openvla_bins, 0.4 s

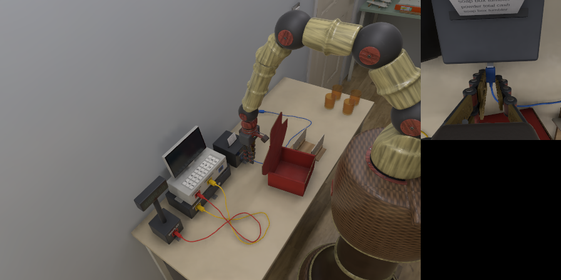R 190 81 1437, 13 71 69, 61 -61 51, 16. Base. Camera 1954, -13 -71 -69

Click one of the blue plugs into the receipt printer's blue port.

120 123 134 128 127 130 1 128 128 128
